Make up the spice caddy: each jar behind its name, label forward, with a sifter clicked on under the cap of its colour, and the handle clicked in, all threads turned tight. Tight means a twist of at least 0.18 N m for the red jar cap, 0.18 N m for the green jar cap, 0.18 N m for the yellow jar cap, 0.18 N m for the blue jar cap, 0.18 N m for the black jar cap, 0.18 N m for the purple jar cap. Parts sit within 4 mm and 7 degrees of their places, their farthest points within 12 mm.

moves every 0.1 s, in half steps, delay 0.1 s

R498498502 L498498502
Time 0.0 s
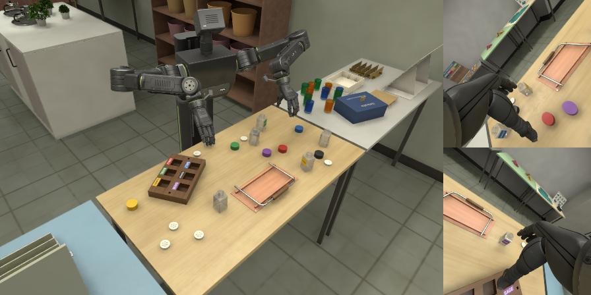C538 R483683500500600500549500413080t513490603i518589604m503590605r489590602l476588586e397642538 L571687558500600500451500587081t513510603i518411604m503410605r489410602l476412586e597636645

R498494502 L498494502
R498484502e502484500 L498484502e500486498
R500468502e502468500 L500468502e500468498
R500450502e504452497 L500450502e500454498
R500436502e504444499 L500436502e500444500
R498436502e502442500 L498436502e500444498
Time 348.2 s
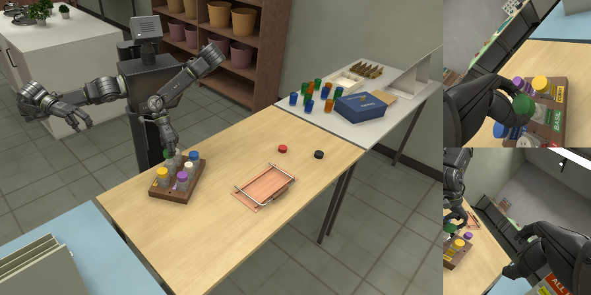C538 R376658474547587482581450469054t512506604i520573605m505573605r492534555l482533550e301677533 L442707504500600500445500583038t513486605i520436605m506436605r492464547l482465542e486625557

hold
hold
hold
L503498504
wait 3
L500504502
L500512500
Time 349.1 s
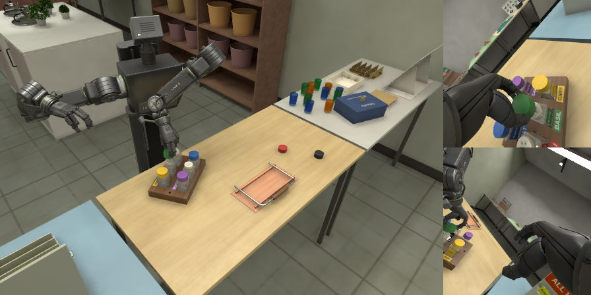C538 R377658474547587482581450469054t512506604i520573605m505573605r492534555l482533550e301677533 L443708504500600500445500583038t513486605i520436605m506436605r492464547l482465542e487625557

L498524500e499524484
L500534502e503534479
L500540502e508542476
L501540504e506540479
L501536504e507538481
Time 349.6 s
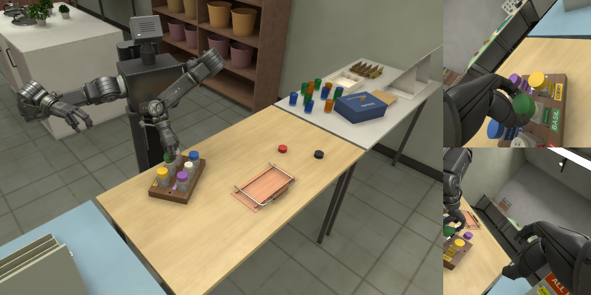C538 R377658474547587482581450469054t512506604i520573605m505573605r492534555l482533550e300677533 L442715504500600500445500583038t513486605i520436605m506436605r492464547l482465542e487631553

L501530504e506534485
Le504526489
L500510502
hold
hold
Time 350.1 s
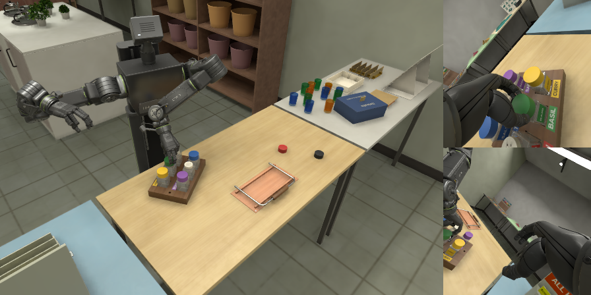C538 R377658474547587482581450469054t512506604i520573605m505573605r492534555l482533550e300677533 L442718504500600500445500583038t513486605i520436605m506436605r492464547l482465542e489635552

hold
L503502504500518500500
L503502504500542500500t502477495m500510498
L501502504500572500500
L501502504500594500500e580524531
L501502504500608500500e598546536
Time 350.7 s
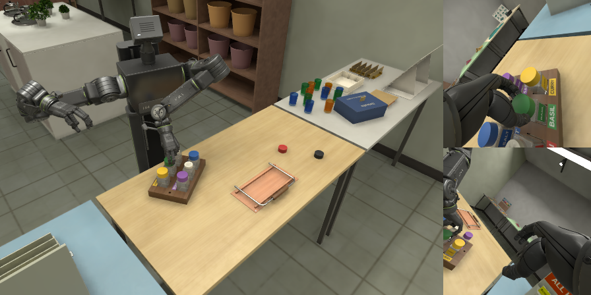C538 R376658474547587482581450469054t512506604i520573605m505573605r492534555l482533550e301677533 L442718504501600500466500594038t513486605i520436605m506436605r492464547l482465542e496636555

L501504504500614500500
L501504504500616500500
L501504504500616500500t501479495
L501504506500612502500
L502504502498606502500e527522514
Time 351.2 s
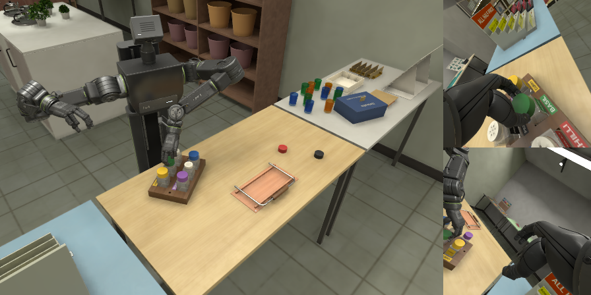C538 R377658474547587482581450469054t512506604i520573605m505573605r492534555l482533550e300677533 L442718504502600501542498591037t513486605i520436605m506435605r492464547l482465542e508639562

L502502500498604502500t501478495i499513498
L502502502499608504500t502477494m500512497
L502502502499614504500
L501504504501618504500m500511498
L501504504501620504500t499478495m500510498
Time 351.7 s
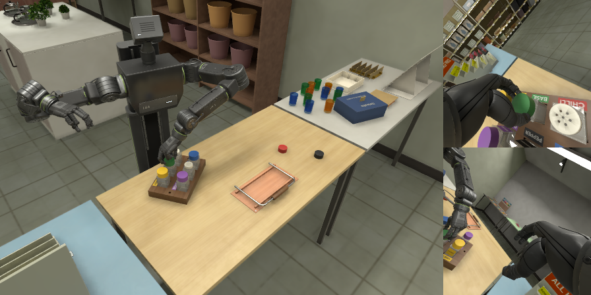C538 R377658474547587482581450469054t512506604i520573605m505573605r492534555l482533550e300677533 L442718504502600499592499539037t515485604i520436605m506436605r492464547l482465542e515658561

L501504504501620504500e451562454
L501502504503608504500t499480495i498512498
L501502504500592502500t499481496i498511498m500509498e439512454
L501502504500566502500t500482496
Lt500483496i499510498e470520479
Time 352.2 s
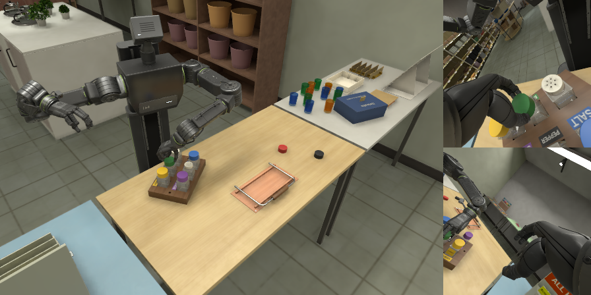C538 R376658474547587482581450469054t512506604i520573605m505573605r492534555l482533550e301677533 L442718504499600499593500463038t513486604i520436605m506435605r492464547l482465542e506666553

Re500502500 L501502504500518500500t500485497i499509499m500507499e484534491
Lt500493500i500504500m500503500
L500502502t501500500i500499500m500499500e493534495
Lt500501500i500498500m500499500e496522499
L500504502502500498500t500501500i500498500m500498500
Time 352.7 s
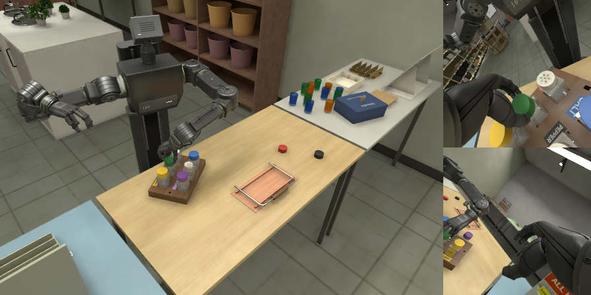C538 R377658474547587482581450469054t512506604i520573605m505573605r492534555l482533550e301677533 L442719504499600499590500456040t513487605i520435605m506434605r492464547l482465542e504671552

L500502502502486500500t500501500i500498500m500498500
L498502502500468500500t500504500i500496500m500495500
L500500502500442500500t500506500i500494500m500494500r500501504l500501501
L500498502500420500500m500496500r500501503l500501503e553484539
L502498502500406500500r500502504l501502506
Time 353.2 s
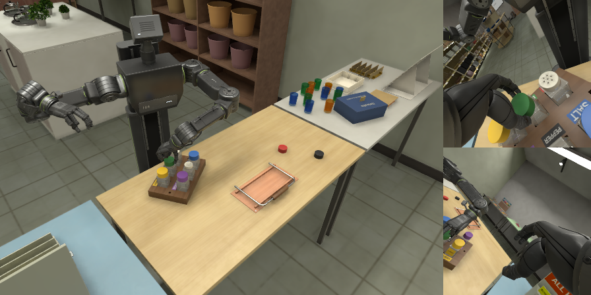C538 R377658474547587482581450469054t512506604i520573605m505573605r492534555l482533550e301677533 L442719504500600500598500480052t513493605i520428606m506428605r492465550l481465544e509671555

L500498502498400500500r500501504
L500496502498398502500l500500502
L501496504498398502500r500499503l500500501e530430533
L501496504498396502500r500500502l500500501
L501496504498396502500l500501502
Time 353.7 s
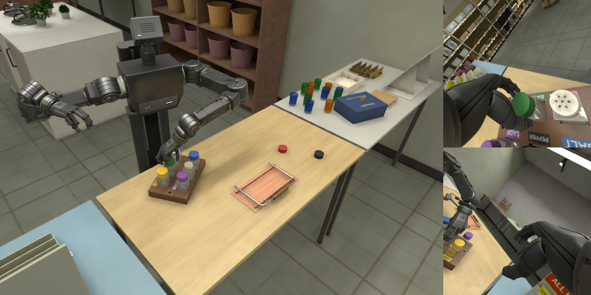C538 R377658474547587482581450469054t512506604i520573605m505573605r492534555l482533550e301678533 L443719504502600500587499549054t513494605i520427605m506428605r492466555l482467548e517660563

L499498504499398504500t500499500l500500501
L499498504499398504500l500500501
L500498502498396502500
L502496500498394502500
L502496498496394501500e455498461
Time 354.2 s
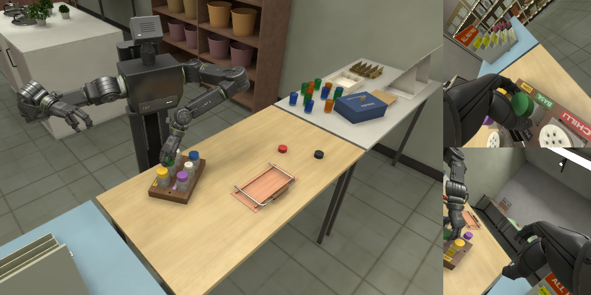C538 R377658474547587482581450469054t512506604i520573605m505573605r492534555l482533550e301678533 L443719504501600501535499594053t513494605i520427605m506428605r492466555l482467550e514652561

L502496498496394501500e446490457
L500496500498396500500e423462452
L500498502498396500500t499499500i500501500m500502500e401434454
L503498504500406498500t499493500i500507500m500505500e394420463
L503498504500422498500t500490500i500510500e398424473
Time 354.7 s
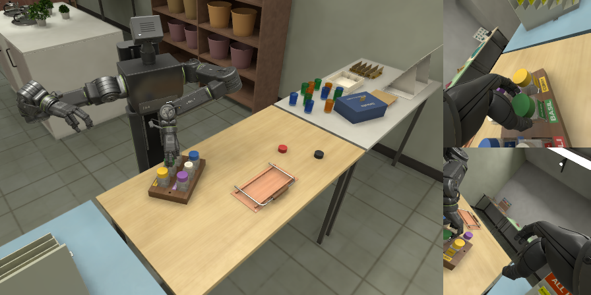C538 R377658474547587482581450469054t512506604i520573605m505573605r492534555l482533550e301678533 L442719504499600500466499594050t512492605i520429606m506430605r492466555l482467550e499644553

L503496504500446498500t500496500i500505500m500505500
Lt500502500i500504500m500505500e454470492
Lt501496499m500502499
L502498502t502477495i499511498m499509497r500500499l501500499
L500498502500514500500t504461487i498518495m499516494r500500497l501500498
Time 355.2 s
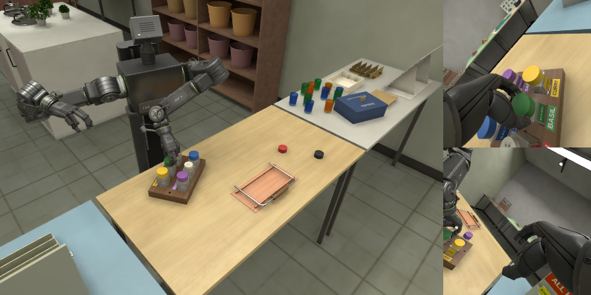C538 R377658474547587482581450469054t512506604i520573605m505573605r492534555l482533550e301677533 L443719504500600500445500583040t512488604i520436606m506435605r492466555l482467550e490637551

L500498502500532500500t505458484i498522494m499519494
L500498502500558500500t505463486i498520494m500517494l500500498
L500500502500578500500t505464487i497521494m500518494r500500498l500500498e566516527
L500498502500594500500t503472492i498517496m500513496r500500498
L500500502498600500500t502481496i498512498m500508498r500500498l501500498
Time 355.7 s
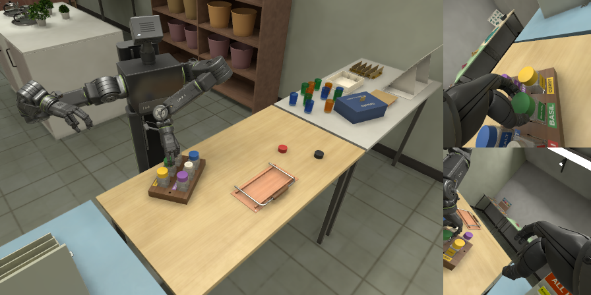C538 R376658474547587482581450469054t512506604i520573605m505573605r492534555l482533550e301678533 L442719504500600501473499596037t512486604i520436605m505437605r492466552l482467547e499639555

L500500502498602500500t501485497i499509498m500506499r500500498
L501500504498604500500t501488498i499508499m500504499r500500498l500500498
L499500504500602500500t500491499i499506499m500503500r500500498
L499500504500600502500t501489498i499507499r500499498
L500498502500594502500t501483497i499510499m500507499r500499499l500499499e497478509
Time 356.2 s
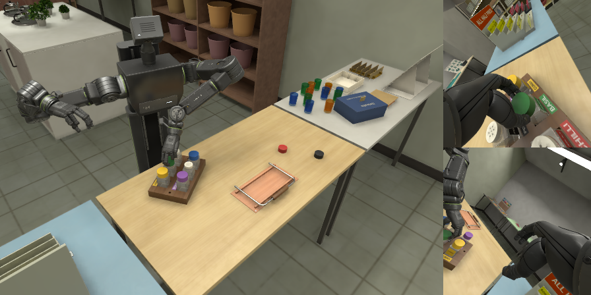C538 R377658474547587482581450469054t512506604i520573605m505573605r492534555l482533550e301678533 L442719504501600501543499590039t513487604i520435605m505436605r492467549l482467544e508638561

L500498500498588502500t502475494i499515497m500512497r500499500
L500498500498586502500t502470491i498518496m500515495r500499500
L500498502498590502500i498518496m500514496r499499499l500499499
L501498504500598502500t502472492i498516496m500512496
L501498504500602502500t501474493i499515497m500511497r500499499e504612477
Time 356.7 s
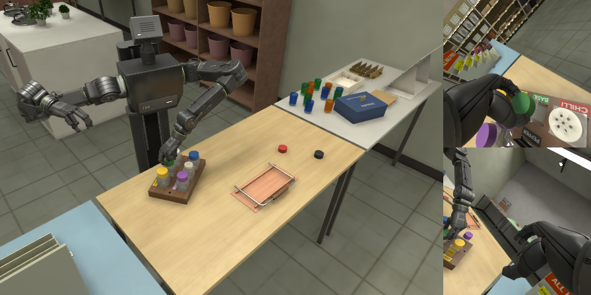C538 R377658474547587482581450469054t512506604i520573605m505573605r492534555l482533550e301677533 L442719504501600500587499549037t513486604i520436605m505437605r492465548l482465543e514652561

L499498506500606502500t501478495i499513498m500509498
L499498506498606502500t500482496i499511498m500507498e461560460
L499498506498602502500t500485498i499509499m500505499
L501498504500590502500t500489498i499508499m500504499
L501498504500572502500t500490499i499507499e449508464
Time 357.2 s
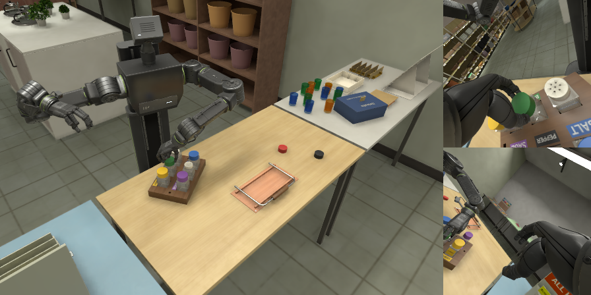C538 R376658474547587482581450469054t512506604i520573605m505573605r492534555l482533550e301678533 L442719504500600500598500480038t512487605i520436606m505437605r492464547l482465543e508666554

L501498504500546500500
hold
Lt500485498i499509499m500505499
Lt500483497i499509498m500506499
Li499510498
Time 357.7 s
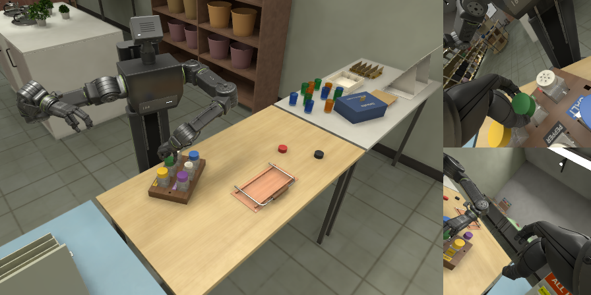C538 R377658474547587482581450469054t512506604i520573605m505573605r492534555l482533550e301677533 L442719504500600500590500456038t512487605i520436606m505437605r492464547l482465543e503665551

Li499509498
Lt501484497e500510500
Le500522498
Re498496502 Lt501487498i499508499m500505499e502534500
Lt500495500i500503500m500502500
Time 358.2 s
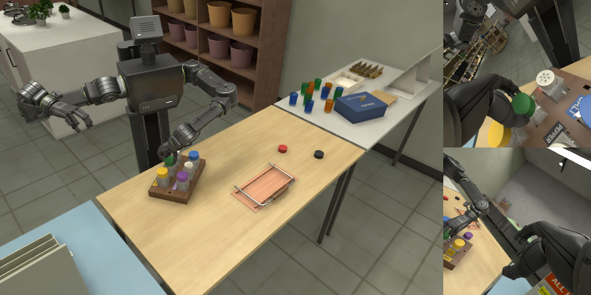C538 R376658474547587482581450469054t512506604i520573605m505573605r492534555l482533550e301678533 L442719504500600500590500456038t512487605i520436605m505437605r492464547l482465543e504668551

Lt500501500i500499500m500499500
Lt500501500
Lt500501500i500498500m500498500
Lt500502500i500498500m500498500
Lt500504500i500496500m500495500
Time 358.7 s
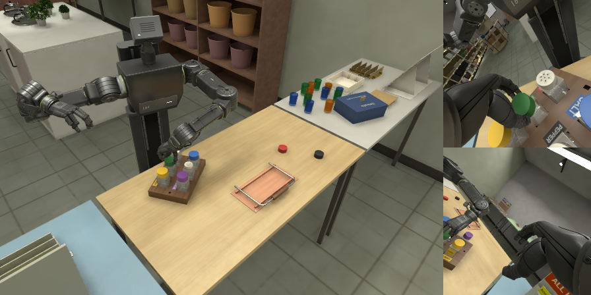C538 R377658474547587482581450469054t512506604i520573605m505573605r492534555l482533550e300677533 L442719504500600500590500456042t512489605i520434606m505435605r492464547l482465543e504670552

Lt500506500i500494500m500493500r500502502l500501501
Lt500504500r500502505l500502504
Lr500501504
Lt501500500r500500503
Lr500500502l501501502
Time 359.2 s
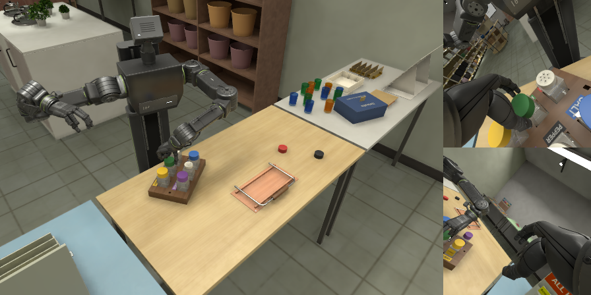C538 R377658474547587482581450469054t512506604i520573605m505573605r492534555l482533550e300677533 L442719504500600500590500456054t512494605i520428606m505428605r492466552l482467547e504670552

Ll501501502
L500500502500486500500r500500502
L500500502500468500500l500500501e523490516
L500500502500442500500r500500502l500500501
L502498502500420500500
L500496502498406500500e554468543
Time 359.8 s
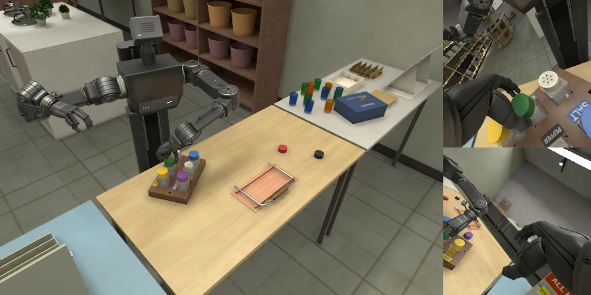C538 R376658474547587482581450469054t512506604i520573605m505573605r492534555l482533550e300677533 L442719504500600500597500474054t513494605i520428606m505427605r492466554l482468549e509668555

L500498502498400502500l500499501
L500496502498398502500e535432537
L501498504498398502500
L501496504498396502500
L501496504498398502500
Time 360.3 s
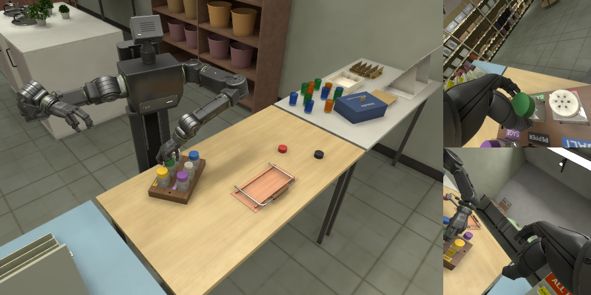C538 R377658474547587482581450469054t512506604i520573605m505573605r492534555l482533550e300677534 L442720504502600500591499542054t513494605i520428606m505427605r492466555l482467550e515654562

L501498506501398504500e474424502
L501498504501398504500
L500498502498396502500
L500494498496394503500
L500494498494394501500
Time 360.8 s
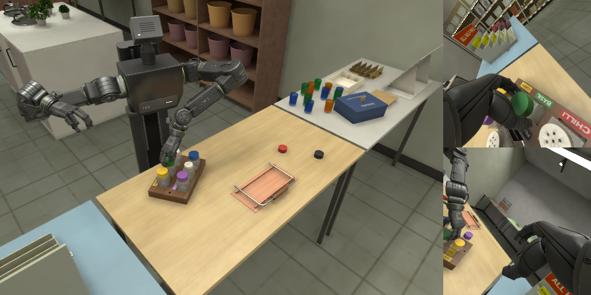C538 R377658474547587482581450469054t512506604i520573605m505573605r492534555l482533550e300677533 L443720504501600502542498591054t513494605i520428606m505427605r492466555l482467550e511645561

L500496498496394501500e454512459
L500496500496394501500e438494456
L500498502498396500500m500502500e415470456
L503498504498406498500t500494500i500506500m500507500e404448464
L503498504500422498500t500490500i500510500m500507500e404440474
